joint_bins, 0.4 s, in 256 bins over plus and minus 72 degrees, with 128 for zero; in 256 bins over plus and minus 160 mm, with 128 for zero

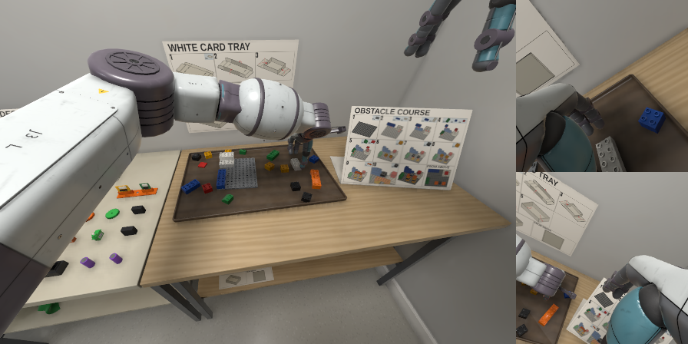R joints 134 63 -55 118 -94 106 -129, 600 -296 468, 0 0 -100, 100 0 0, 119, tips 21 -14 152, 30 130 154, 6 130 155. L joints 131 6 -111 79 63 -71 94, 861 -154 54, 0 0 -100, -98 -21 0, 83, tips 22 -6 153, 30 -110 155, 5 -110 154. Torso joints 347. Base. Head 2 41. Camera 245 2 504, 75 2 -66, 3 -100 0

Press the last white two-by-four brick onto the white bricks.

128 128 128 128 128 128 128 255 128 128 128 128 128 128 128 128 128 125 128 127 127 125 129 129 144 127 120 128 128 135 128 128 135 128 128 128 128 128 128 128
